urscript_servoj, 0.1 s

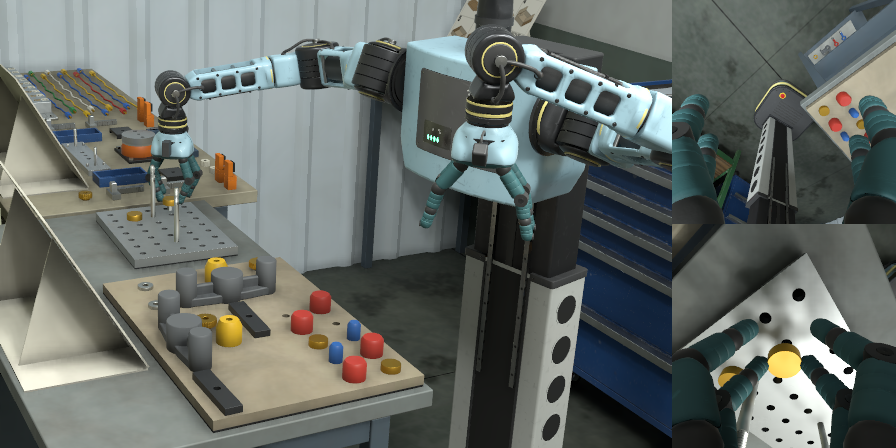R joints 112 114 -119 86 -98 81 25, 252 -652 65, 0 0 -100, -63 77 0, 39, tips 19 -27 131, 19 28 131, -19 22 135, -19 -21 134. L joints 116 66 -91 102 106 -110 164, 433 316 334, 0 0 -100, 57 -82 0, 112, tips 19 66 131, 19 -66 131, -19 -66 131, -19 66 131. Torso joints 755. Base. Camera 1522 1199 831, -64 -68 -35, -74 67 5
servoj([1.9595, 1.9948, -2.0698, 1.4934, -1.7148, 1.4160, 0.4331]) # right
rq_move(165) # right
set_thumb([0.019, -0.027, 0.131]) # right
set_index([0.019, 0.028, 0.131]) # right
set_middle([-0.019, 0.022, 0.135]) # right
set_ring([-0.019, -0.021, 0.134]) # right
servoj([2.0277, 1.1471, -1.5862, 1.7817, 1.8495, -1.9184, 2.8556]) # left
rq_move(0) # left
set_thumb([0.019, 0.066, 0.131]) # left
set_index([0.019, -0.066, 0.131]) # left
set_middle([-0.019, -0.066, 0.131]) # left
set_ring([-0.019, 0.066, 0.131]) # left
set_torso([0.755])
set_base([0.000, 0.000, 0.0000])

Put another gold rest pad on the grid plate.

servoj([1.9572, 1.9997, -2.0662, 1.5044, -1.7178, 1.4173, 0.4396]) # right
rq_move(166) # right
set_middle([-0.019, 0.010, 0.132]) # right
set_ring([-0.019, -0.010, 0.131]) # right
set_base([0.000, 0.000, 0.0001])
